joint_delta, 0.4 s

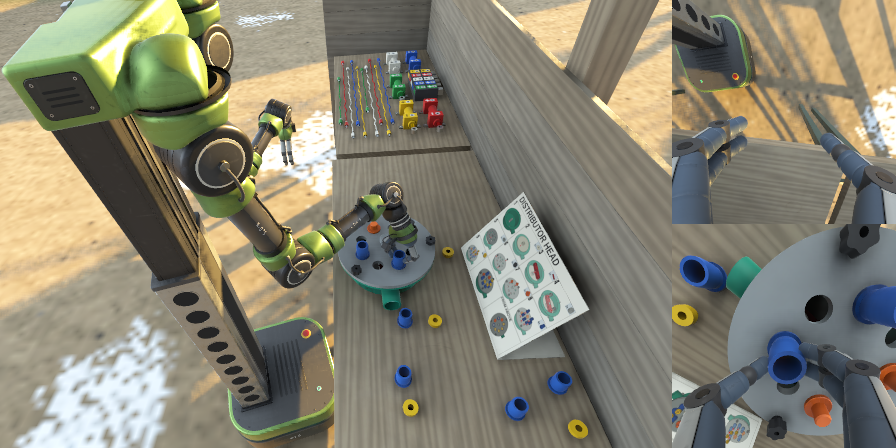R joints -26 8 86 -37 -90 -96, 507 -79 964, -1 5 -100, -51 86 4, 30, tips 0 -22 143, 12 24 146, -12 25 146. L joints 50 -18 124 -18 -71 -153, 264 490 1037, 0 0 -100, 22 98 0, 79, tips 0 49 145, 12 -47 147, -12 -48 147. Torso joints 826. Base. Camera 178 -750 1888, 14 68 -72, 96 -27 -7

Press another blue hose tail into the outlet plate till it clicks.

R499496507498497498509t500495500i500506500m500506500 L499500499500501501501t500500500i500500500m500500500 B500500500
